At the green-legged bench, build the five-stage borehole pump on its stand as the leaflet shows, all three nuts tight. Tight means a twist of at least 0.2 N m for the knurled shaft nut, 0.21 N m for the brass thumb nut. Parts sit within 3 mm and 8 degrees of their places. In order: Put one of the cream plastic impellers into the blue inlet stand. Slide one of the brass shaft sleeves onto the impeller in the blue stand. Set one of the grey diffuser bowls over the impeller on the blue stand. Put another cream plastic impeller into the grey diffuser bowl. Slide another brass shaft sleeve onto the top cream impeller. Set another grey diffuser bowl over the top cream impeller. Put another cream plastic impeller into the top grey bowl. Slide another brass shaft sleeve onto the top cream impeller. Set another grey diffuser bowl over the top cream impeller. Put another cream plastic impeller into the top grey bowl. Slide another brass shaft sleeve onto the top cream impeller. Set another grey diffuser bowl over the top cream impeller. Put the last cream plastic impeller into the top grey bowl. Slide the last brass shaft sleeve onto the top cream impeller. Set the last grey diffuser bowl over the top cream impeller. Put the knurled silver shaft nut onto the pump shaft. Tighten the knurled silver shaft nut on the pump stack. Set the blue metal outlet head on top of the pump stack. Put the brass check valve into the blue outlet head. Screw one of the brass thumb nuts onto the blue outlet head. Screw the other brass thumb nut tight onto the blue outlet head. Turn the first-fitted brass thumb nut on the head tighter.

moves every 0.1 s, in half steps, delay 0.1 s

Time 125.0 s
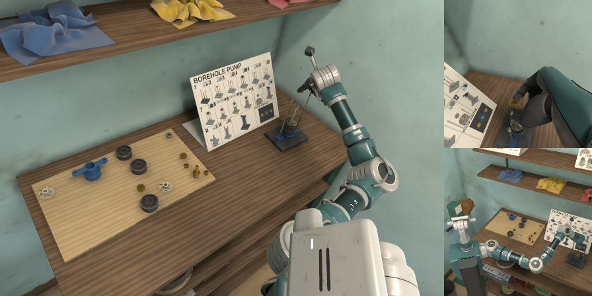C547 R599658477466582546581501558005t517533624i516560625m506545563r490543557l478541551e622648365

Rt500506499i501493498
Rt500503500i501496499m500499501r500500501l501500501
Rt500504499m500499502r500499502
Rm500499503l500499502
Ri500496499r500499502l500499502
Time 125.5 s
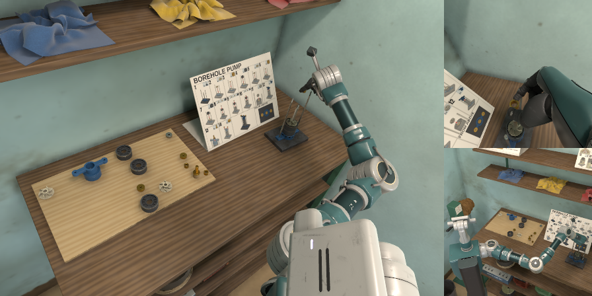C547 R600658478467582547582500557005t516532625i516561625m506544564r490542558l479541552e621648366

R493498497
R492498499
hold
hold
hold
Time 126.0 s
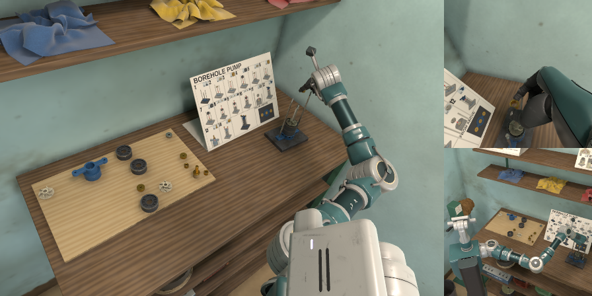C547 R600658478467582547582500557005t516532624i515561625m506544566r490542559l478540553e621648366

R499518496
R501538494e502520496
R502552496e503530493
R500554497
R498544497
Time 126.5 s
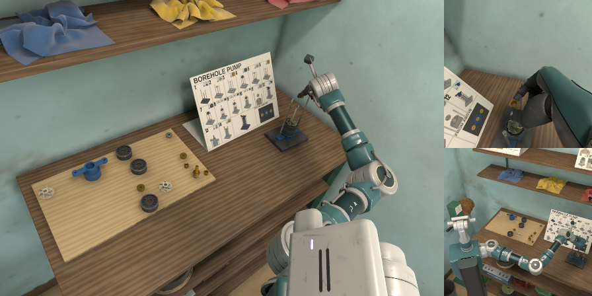C547 R600666477467582547582500557005t516532624i515561625m506544566r490542559l478540553e622651364

R496530495
R498522497
R499520498
R499520498
R498522497
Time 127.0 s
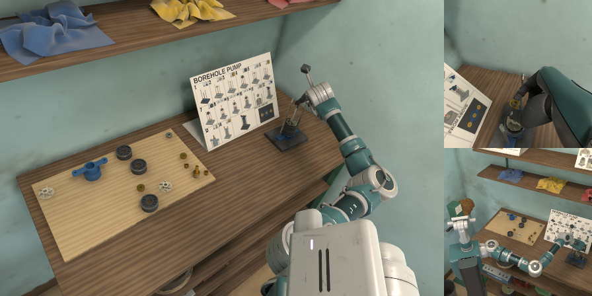C547 R600674477467582547582500558005t516532624i515561625m506544566r490542559l478540553e623654363

R498526497e495516504
R498532497e494520505
R496546498e496520501
R496556498e496522498
R498560497e496524498
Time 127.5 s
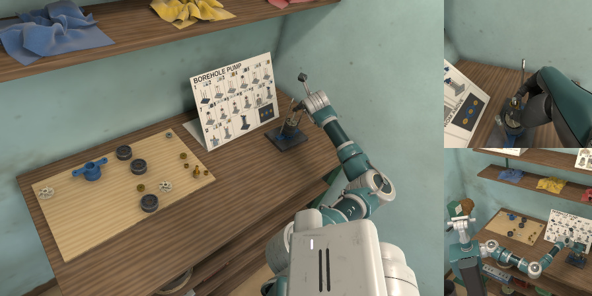C547 R600683477467582547582500558005t516532624i515561625m506544566r490542559l478540553e623658362

R498554497e494522502
R499540496
R498524497t500503499i501496499m500500501
R498510497t500501500i500499500
Rt500499500i500501500m500500499
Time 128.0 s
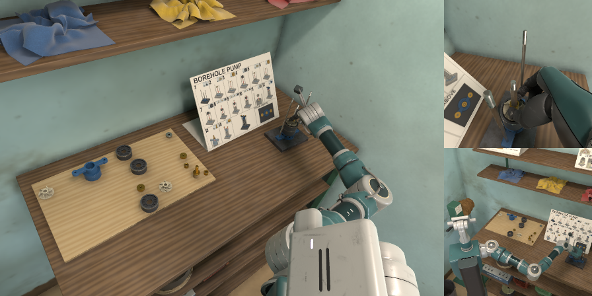C547 R600694477467582547582500558005t516532624i516561625m506544566r490542559l478540553e623662360

Rt500499500m500500499
Rt500498500i500502500
Rt500497500i500503500
Rt500498500
Rt500498500m500499503r500500502l500500502
Rt499499500m500500505
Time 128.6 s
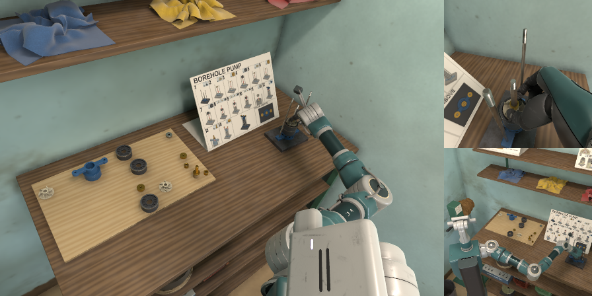C547 R600694477467582547582500558011t516529624i516565625m506544566r490542559l478540554e623662360

hold
Ri499500500m500501504r500500502l500500502
Rm500500502
Rm500500502r500500502
R498496497m500500502r500500502l500500502
R501480492m500500502r500500502
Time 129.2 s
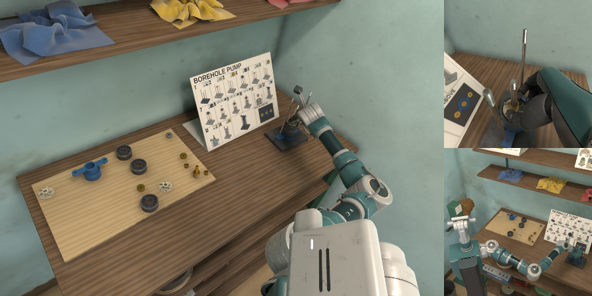C547 R600694477467582547582500558011t515528624i515566625m506543572r490542563l478540557e623662360

R505458486m500500502
R509430479r500499501l501500501e509478496
R512410476r500499501e509474496
R507396483l501499501e504466505
R495392489t500497500i500503500r500499501e496458515
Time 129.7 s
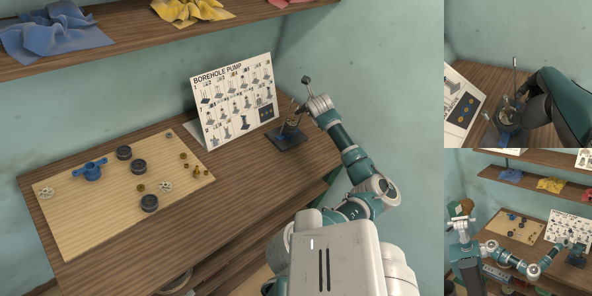C547 R603679473467582547582500557011t515528624i515566625m507543574r490541565l479540559e626658358

R464406484500496500500t500492500i500508500e491466519
R436430472t500487500i500513500
R411466463501494502500t500483500i500516500
R401496458501494502500t500484500i500516500e495502506
R398518455501492502500e493510507
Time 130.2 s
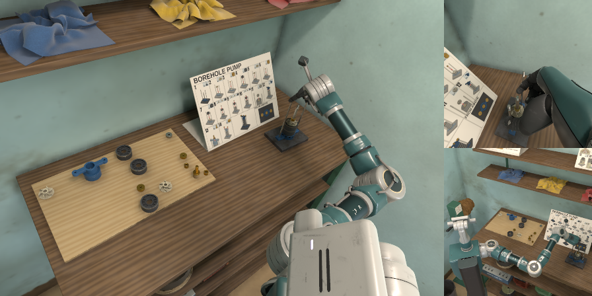C547 R590662467465582546580500560034t515513625i515581626m506543574r490540566l479539560e625650361

R398526455501492502500i500505500e488512514
R397534453501492502500e486512515
R391544455498492501500i498485502e481512521
R394536456500492503500i500495500e479508522
R400534454500492503500i500499500e476502528
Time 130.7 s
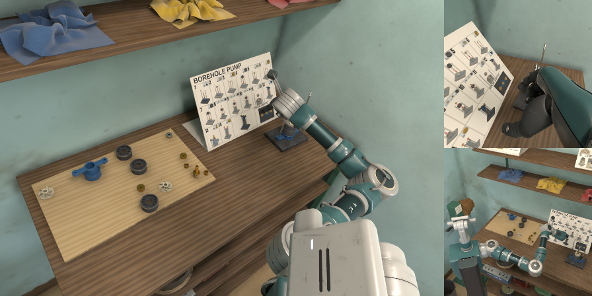C547 R564669456462581545576500565046t515505625i515588625m506543574r490540566l479539560e623653363

R401534455501494502500i500501500e471502531
R401534455500494500500e464502536
R400532457500492500500e461498538
R401536455500492500500e459492539
R401536455501492502500e453492541
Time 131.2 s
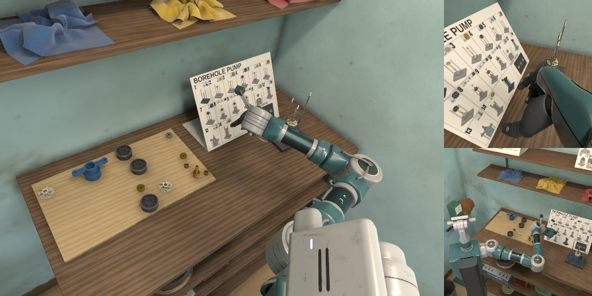C547 R539678445458580544572500569046t515505625i515588625m506543574r490540566l479539560e616653371

R400534454501492502500e443494544
R400534454501494502500e437492546
R398534455501494502500e428486547
R401536455501492502500e423486543
R401534455501492502500e420488540
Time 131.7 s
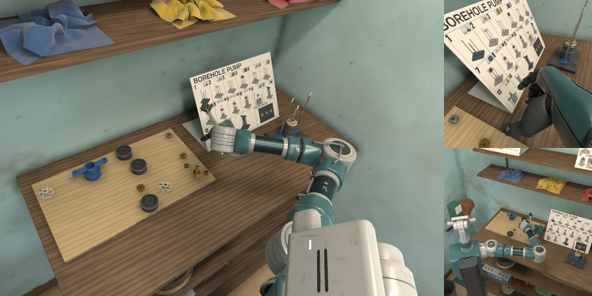C547 R513687434455579542568500573046t515505625i515589625m506543574r490540566l479539560e601651383

R403532454501492502500
R403534454501494502500
R403536454500494500500
R403534454500492500500
R403532454500492503500
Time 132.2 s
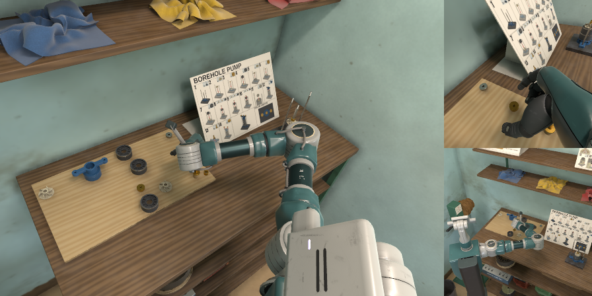C547 R488696424452578540564500577046t515505625i515589625m506543574r490540566l479539560e577646392

R404534453500492503500
R407532454501494502500
R412530457501494502500
R431522466501494502500e424496493
R454516477e449496495
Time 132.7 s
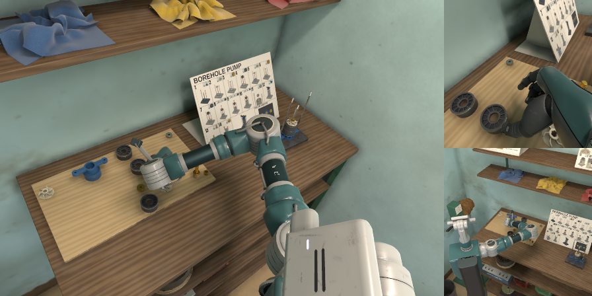C547 R463705413449577538559500581046t515505625i515588625m506543574r490540566l479539560e550644394

R479506488e473498497
R495500494e492500499
hold
hold
hold
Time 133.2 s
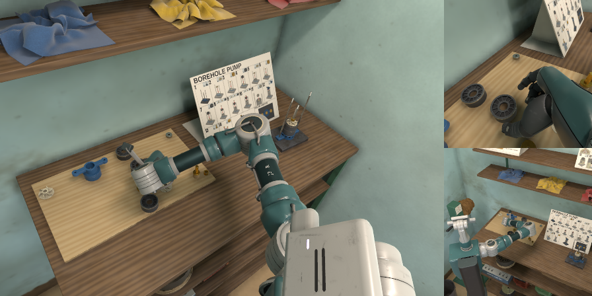C547 R459706411448577537558500581046t515505625i515589625m506543574r490540566l479539560e543644393

hold
R503500498
R506498498
R506498498
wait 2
R494508505
R484518509
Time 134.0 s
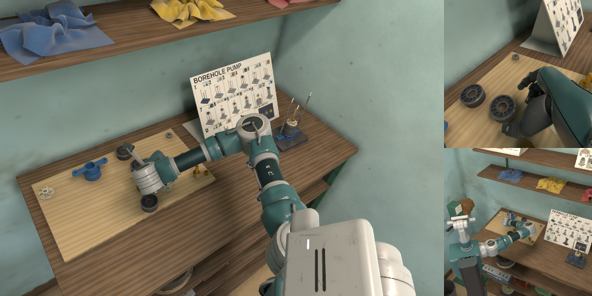C547 R460706411448577537558500581046t515505625i515589625m506543574r490540566l479539560e543644393

R478528514
R478532514
R485532511
R494524502
R500514497
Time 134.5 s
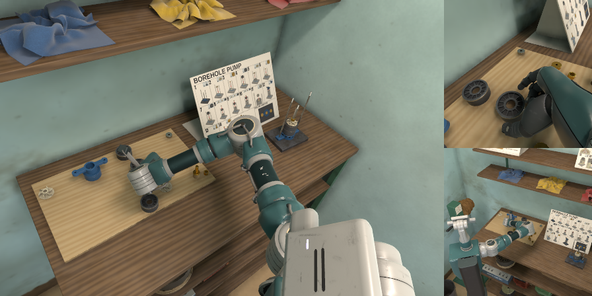C547 R454713415448577537558500581046t515505625i515589625m506543574r490540566l479539560e538646392

hold
R502498499
Rt500502500i500497500
Rt500504500i500495500
Ri500495500
Rt500504500i500495500
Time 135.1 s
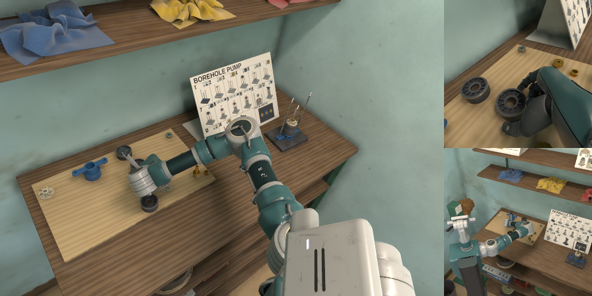C547 R454715415448577537558500581042t515507625i515585625m506543574r490540566l479539560e537646392

Rt500504500i500495500
Ri500495500
Rt500503500i500495500
Rt500503500i500499500
Ri500497500
Rt501507499i501492499m500500498r500500498l500500498
Rt501511499i501488499m500500497r500500497
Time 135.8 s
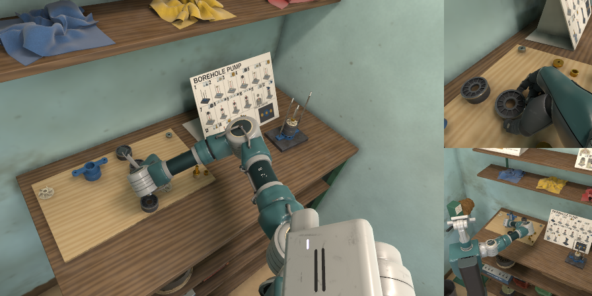C547 R454715415448577537558500581035t515511625i515580626m506543574r490540566l479539560e537646392

Rm500500497l501500497
Rt500512499i501487498m500500497r500500497
Rt500513499m500500497r500500497l501501498
Rm500500497l500500498
R502494496m500500497r500500497l500500498
R504478499
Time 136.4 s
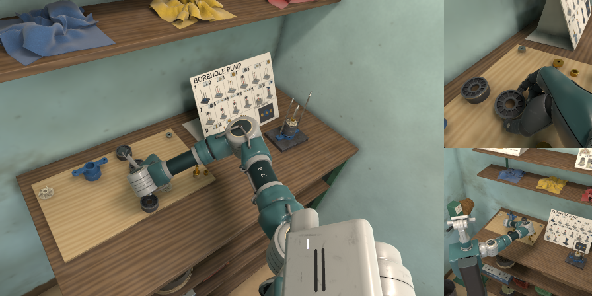C547 R454715415448577537558500581033t515512624i515577625m506544568r490540561l479540555e537646392

R514458502m500500497r500501497l500501498
R543450516501502502500
R574450528501504502500m500500497r500501498l500501498
R594452538500506500500
R598452540500508500500
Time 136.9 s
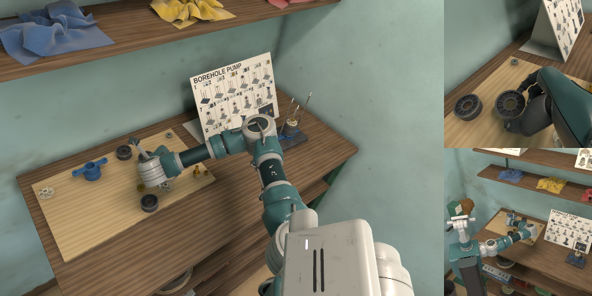C547 R465705419448576538560500580033t515512624i515577625m507544564r490541558l479541552e548644394

R599454542500508500500t501513499m500501499r499501499l500501499
R598456540500506500500
R600456539500506500500
R600454539500508500500r500502499e606520475
R601454541502508499500e598526471
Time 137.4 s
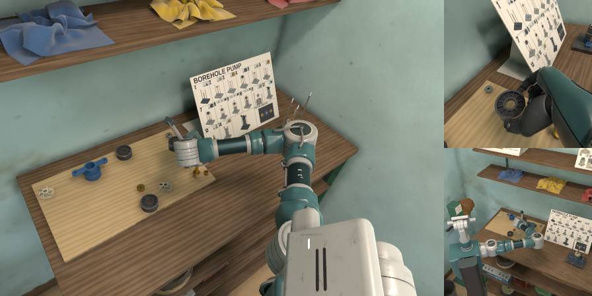C547 R490694430451577541564501577034t515512624i515577625m506545563r490542556l478542551e576645393

R600456539502508499500
R600456539500508500500
R600454539500506500500
R600454539501506502500e573518457
R600454539503508500500e566520458
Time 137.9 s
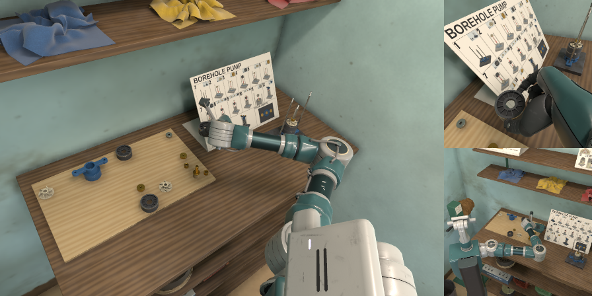C547 R515683440453577544569500573034t515512624i515577625m506545563r490543556l478542551e599651384

R598456540500508500500e555516460
R598456540500508500500e551510461
R598456540500508500500e545508463
R599454537502506499500e537510466
R597454539502506499500
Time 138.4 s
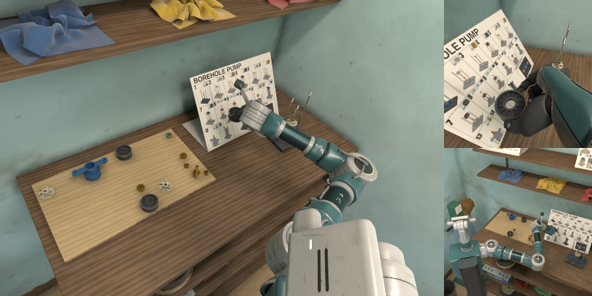C547 R541672451456577547573501568034t515512624i515577625m506545563r490543556l478542551e613654373

R597456539500508500500
R597456539500508500500e520496480
R597454539500508500500e517498483
R597456539503506500500e514498485
R595458540503506500500e509494491
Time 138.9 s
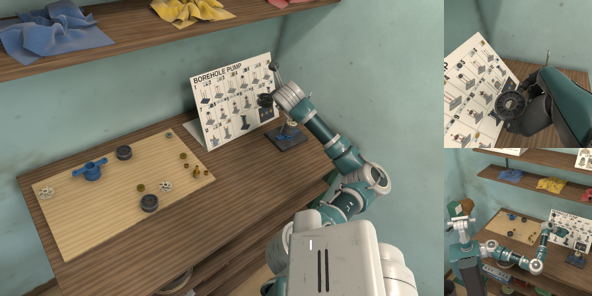C547 R567660462459577549577501563034t515512624i515577625m506545563r490543556l478542551e620654366

R597468539500508500500e507496493
R597476539500508500500t502514499i501489499e503492498
R594490538502506499500e503494498
R590500536502506499500e502498499
R572506527
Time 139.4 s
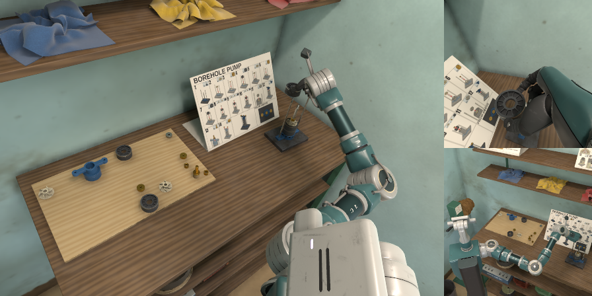C547 R590655471461577551580501560033t515513625i515578625m506545563r490543556l478542551e623653364

R548506519
R523504508502502499500
hold
Rt500512498i501487498
hold
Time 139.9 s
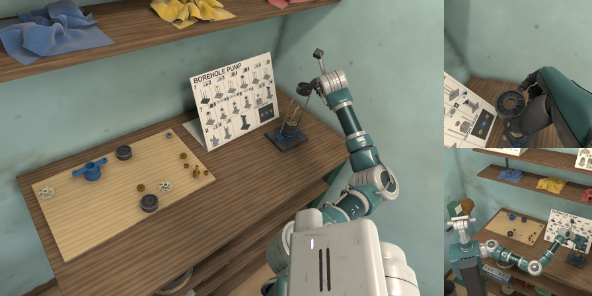C547 R602656476463577552582500558033t516513625i515578626m506545563r490543556l478542551e623653363

hold
hold
R494498499
R493498497
R493498497
hold
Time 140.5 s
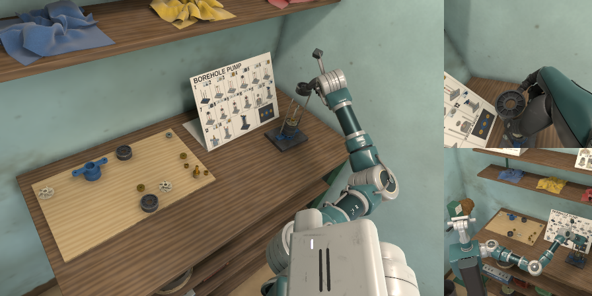C547 R601656476463577552582500558034t515513624i514578625m506545563r490543556l478542551e623652363

hold
R500516497500502500500
R503536498
R503556498e501530492
R499564498e500534493
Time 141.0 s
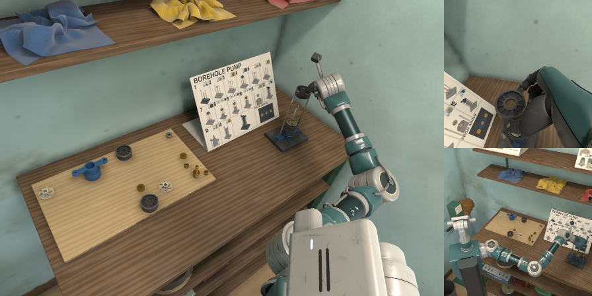C547 R602661476463577553582500557034t515513624i514578625m506545563r490543556l478542551e624654362

R496558498e498532494
R498544497
R498534497
R498534497
R498536497
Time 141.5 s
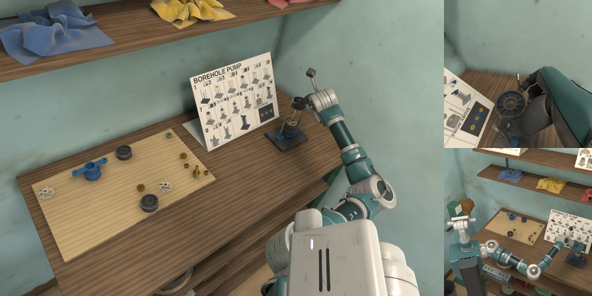C547 R602674476463577553582500557033t515513624i514578625m506545563r490543556l478542551e624660360

R498542497
R498556497e495528496
R496570495e494534495
R496566498e492532496
R498552497
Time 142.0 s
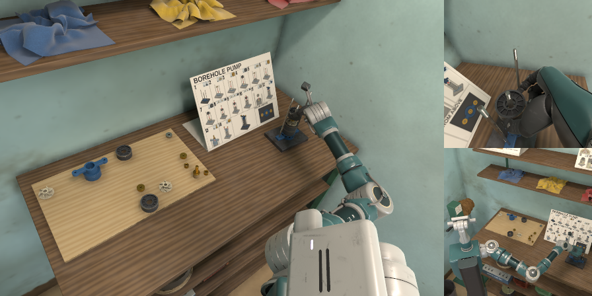C547 R601688476463577553582500557033t515513624i514578625m506545563r490543556l478542551e624666357

R498534497
R496520495t500509499i501491499
R496508498t500503500i500497500
Rt500499500i500501500
Rt500499500i500501500
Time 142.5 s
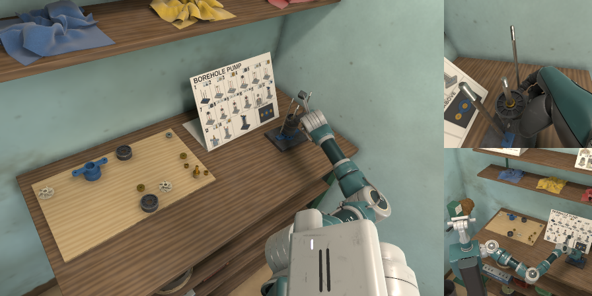C547 R601695476463576553582500557035t515512624i514579625m506545563r490543556l478542551e624669356

Rt500498500i500502500
Rt500498500i500502500
Rt500496500i500504500
Rt500498500i500504500m500499502r500499502l500499501
Rt501500500m500499506r500498504l501498503
Ri501501500m500498507r500497505l501498506
Rt500501500m500499507r500499506l500500504
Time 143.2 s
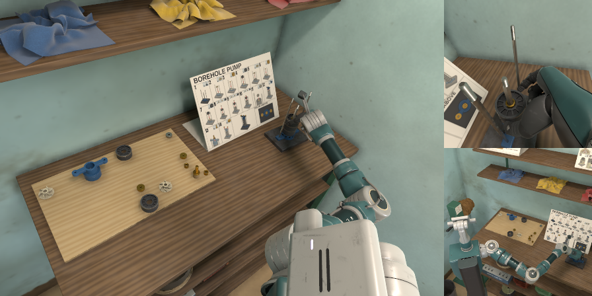C547 R601695476463577553582500557041t515508624i514584625m507544565r490542558l478541552e624669356

Rm500500505l500500503
Rm500501504r500501503l500500502
Rr500500502
Rr500500502l500500502
R499496496
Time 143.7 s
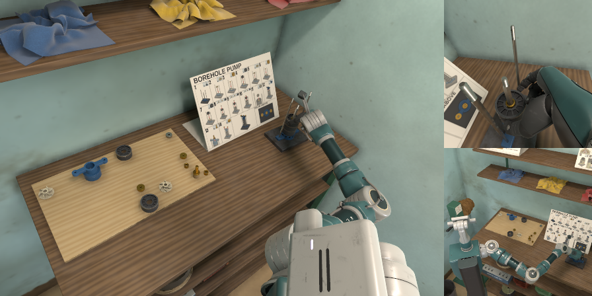C547 R601695476463577553582500557040t515509624i515584625m506543574r490541564l478540558e624669356

R503482488r500499501
R509462481t500503500i500497500r500499501l501499501
R511432477t500509500i500492500e511478495
R510406480t500503500i500498500e510468500
R505390486t500507500i500494500m500500498r500500498l500500498e505458511
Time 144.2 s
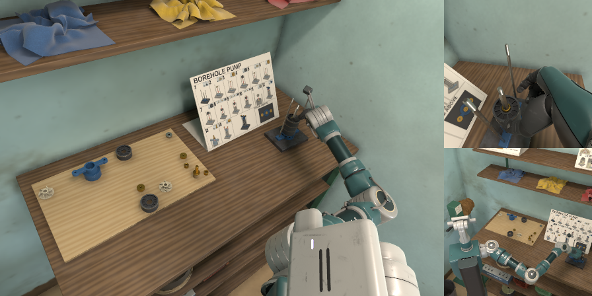C547 R603685472463577553582500557033t515514624i515579625m506544574r490540566l479539560e626666354

R495386494t500502500m500500501r500501500l500501500e498454521
R483390493500498500500t500503500i500495500m500500501l500500501e493454525
R467398489500494500500t500499500i500499500r500500501l500500501e492456523
R438426476500486500500t500505499i500495499m500500499l500500499e493470517
R411456466499480498500t500501500i500499500m499500500l500500499e494484512
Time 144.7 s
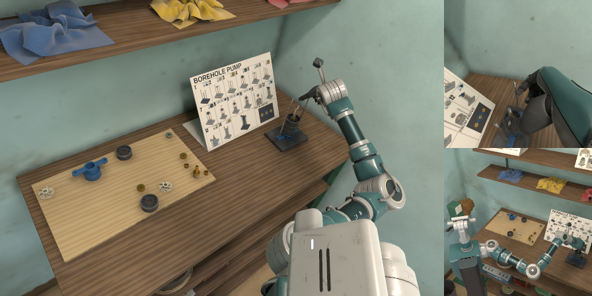C547 R600658470462577552581500559028t515517624i515575626m506543574r490540566l479539560e627655358

R397478461499478498500t500502500i500497500e491494514
R395486460499478498500i500502500m500500501l500500501e489498515
R394490458499476498500i500501500e489496515
R392490457499476498500e484494522
R392490457498476497500e482496523
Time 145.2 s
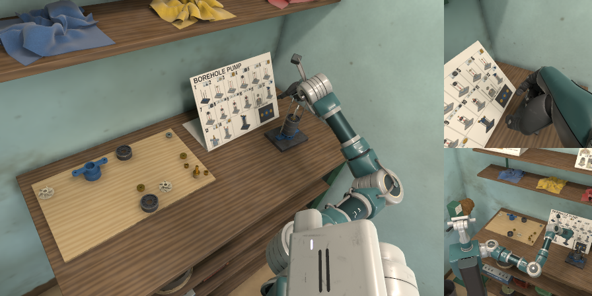C547 R574654460454578542567500574025t515519624i515574625m506543575r490540566l478539560e625653360

R392492457496476498500e477492529
R392496460497476500500e473492532
R392502460499476498500e472496533
R394510458499476498500e472496530
R394518458499476498500e471496528
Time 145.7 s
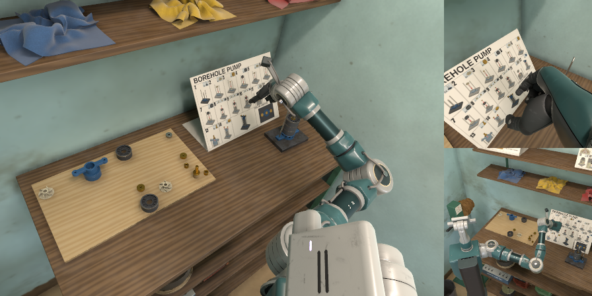C547 R547653450448580531551500586025t515519624i515574625m506543575r490540566l478539560e620651367

R396524459499478498500e469496529
R397532461499478498500e469498529
R397534461499478498500e462496533
R404530463499478498500e461494531
R437520474
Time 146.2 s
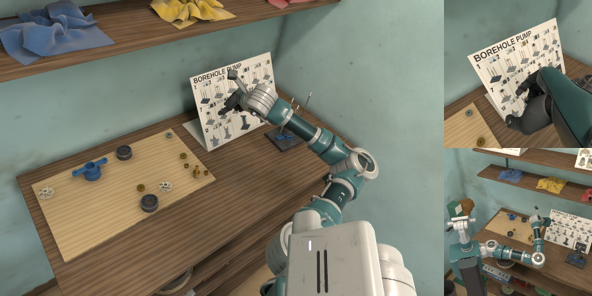C547 R520660439444581519533500594025t515519624i515574625m506543575r490540566l478539560e612650374

R476510488500494500500
hold
hold
hold
hold
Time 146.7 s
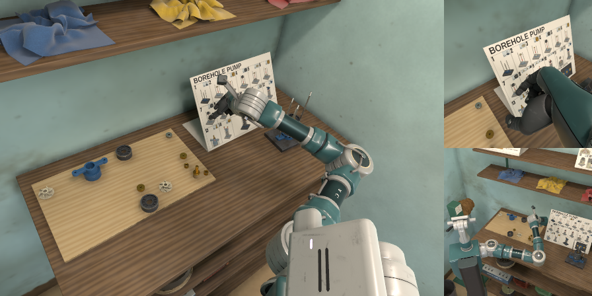C547 R515662437443581516529501596025t515519624i515574625m506543575r490540566l478539560e609649377

R502498499
hold
hold
R500498497
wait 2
R458514483500492497500
R418528468500484497500
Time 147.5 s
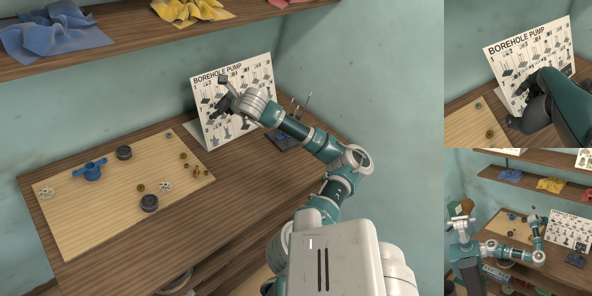C547 R516662437443581516529501596025t515519624i515574625m506543575r490540566l478539560e610649377

R394536458500478497500e447492536
R396536459500478497500e441496535
R399536459500478497500
R399534459499478498500
R399536459499478498500
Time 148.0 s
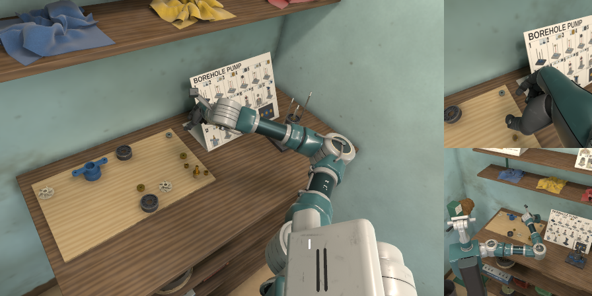C547 R492671429444582507512500599025t515519624i515574625m506543575r490540566l478539560e597647385

R399534459500478497500
R399536459500478497500
R401536458502478499500
R401534458500478500500
R401534458500478500500
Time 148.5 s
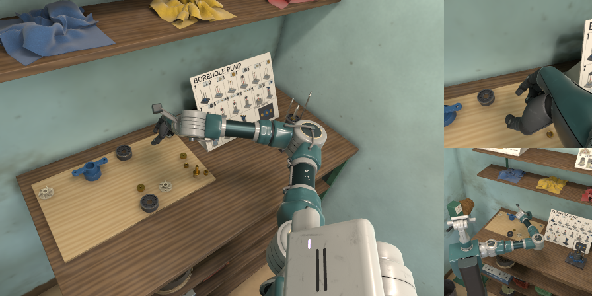C547 R466680419445584496492500600025t515519624i515574625m506543575r490540566l478539560e578644392

R402534460500478497500
R402534460502478499500
R401532458502478499500
R401532458502478499500
R401534458502478499500e405500492
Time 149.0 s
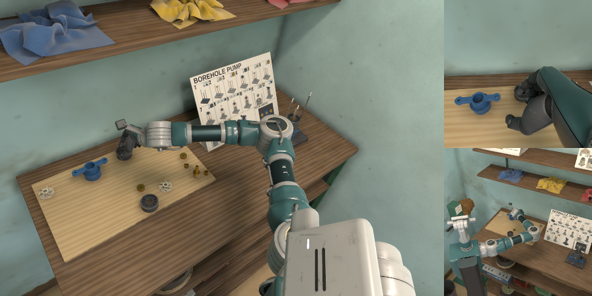C547 R440689409449585485473500596025t515519624i515574625m506543575r490540566l478539560e555645395

R401534458502478499500
R401532458502478499500
R402534457502480499500
R402534460502480499500
R402532460502480499500
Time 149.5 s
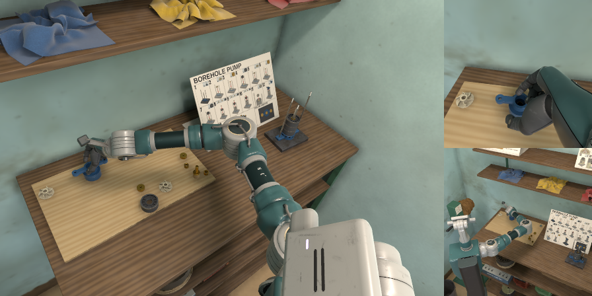C547 R414699398454586476454500589025t515519624i515574625m506543575r490540566l478539560e530646390

R405532460502480499500
R411530463502480499500
R432524470501484502500
R453516480501490502500
R477506489
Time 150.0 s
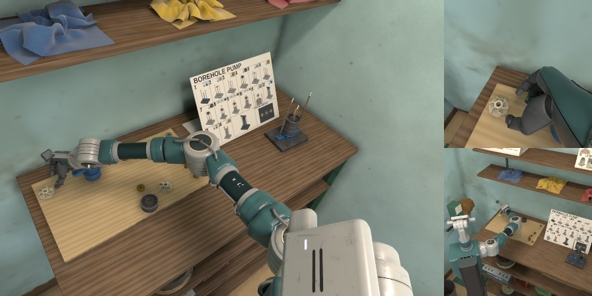C547 R390707389461587469439501579025t515519624i515574625m506543575r490540566l478539560e507651378

hold
hold
hold
hold
hold
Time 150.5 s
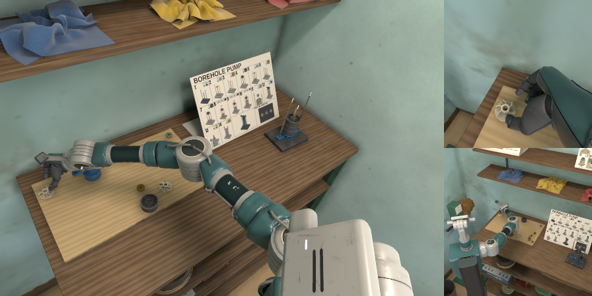C547 R387708388461587469438500579025t515519624i515574625m506543575r490540566l478539560e504653375

R504496495
R506496495500498500500
hold
R505498496500500500500
R502498496
hold
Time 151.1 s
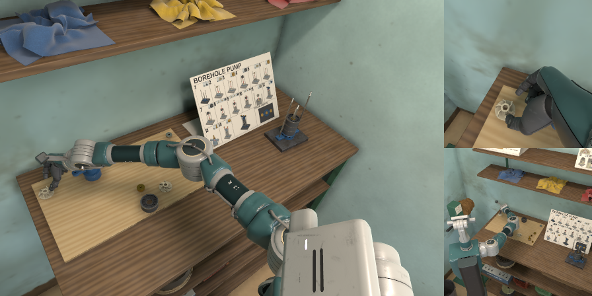C547 R387708388461587469438500578025t515519624i515574625m506543575r490540566l478539560e504653375

R500502493
R495512489500498500500
R490524483
R488532479500498500500
R490532483
